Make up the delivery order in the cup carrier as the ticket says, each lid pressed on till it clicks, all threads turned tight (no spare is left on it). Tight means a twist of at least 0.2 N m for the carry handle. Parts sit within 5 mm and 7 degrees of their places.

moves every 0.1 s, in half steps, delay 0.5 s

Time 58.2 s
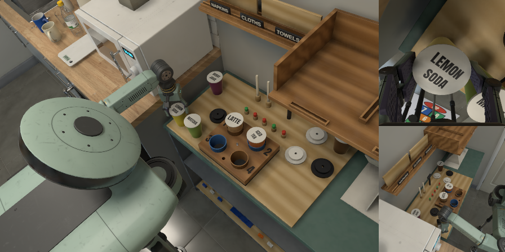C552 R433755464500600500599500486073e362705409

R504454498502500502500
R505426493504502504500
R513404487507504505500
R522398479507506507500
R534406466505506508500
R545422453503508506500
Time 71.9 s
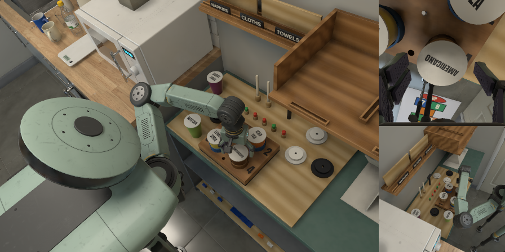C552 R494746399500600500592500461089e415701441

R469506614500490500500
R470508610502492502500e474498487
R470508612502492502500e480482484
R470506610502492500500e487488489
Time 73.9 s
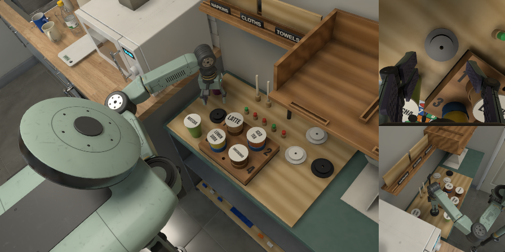C552 R476749465500600500597500477071e393701433

R500556498
R500546500
R500536500
R500520500
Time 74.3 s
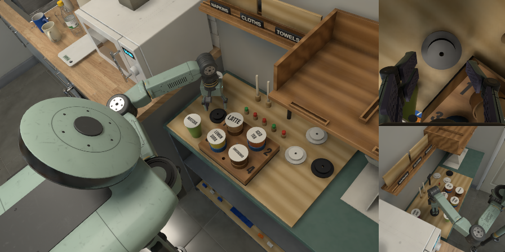C552 R476760465500600500598500478071e392706434

R500508500
hold
R500500500500500500473
hold
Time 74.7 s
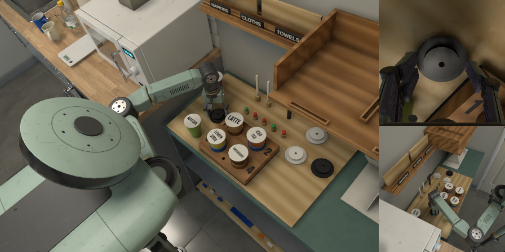C552 R476770465500600500598500478071e391711434

hold
hold
hold
hold
hold
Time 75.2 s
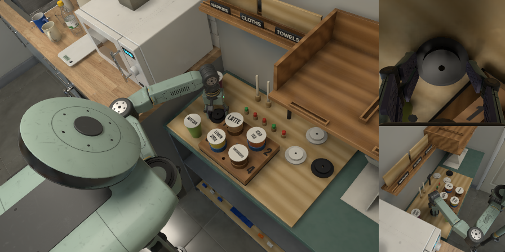C552 R476772465500600500598500478071e391713435

hold
hold
hold
R502494498
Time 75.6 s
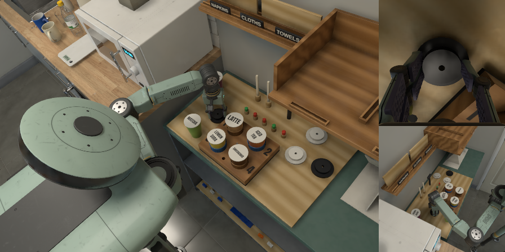C552 R476772465500600500598500478054e391713435

R502484498
R504456496500502500500
R505430489
R512410479500504502500
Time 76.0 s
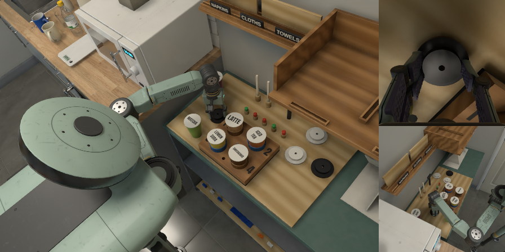C552 R476772465500600500597500478053e391712435

R517406470500506502500
R526406461500508500500
R531412452
R538424441498504500500
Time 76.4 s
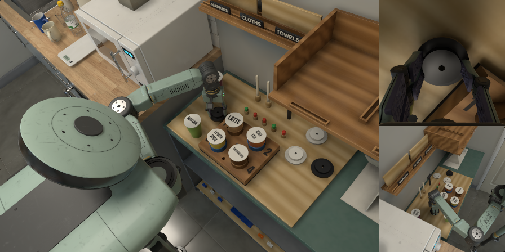C552 R476766465500600500597500477053e391711434

R545434435498506500500
R548446430
R548458430500504500500
R538478443
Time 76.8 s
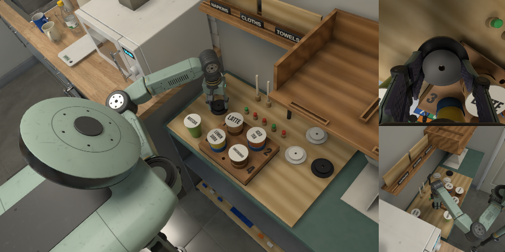C552 R480746458500600501596500473053e394701434

R524498463
R512512483
R506516495
R500512500
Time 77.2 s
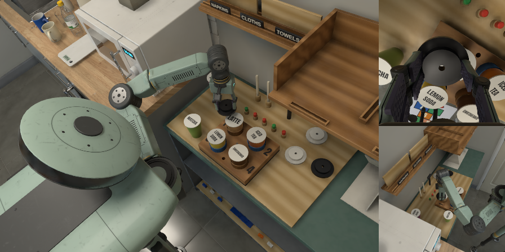C552 R489734444500600500596500470053e400692434

hold
R500500500
hold
R500502502498500500500
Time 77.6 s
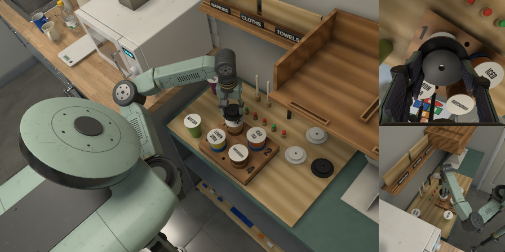C552 R494733437500600500595500470053e405689435

R500516504494500501500
R501530506488500501500
R503538508484500504500e509522511
R503538508485500506500
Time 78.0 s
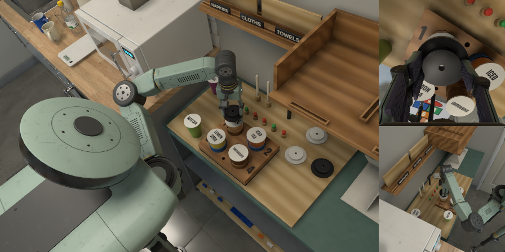C552 R494734437500600500595500470053e405690435

R502526504490500503500
R500516500494500501500
R498508496498500500500
R497504494
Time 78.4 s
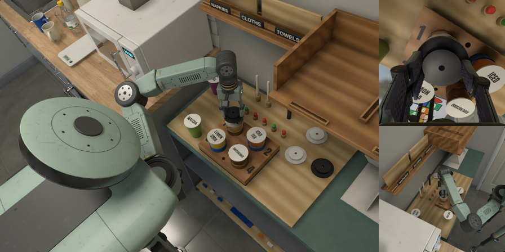C552 R494738438499600494595499469053e406693436

R499504494502488502500
R500504496506480501500
R500504496514492496500
R500506496517512492500
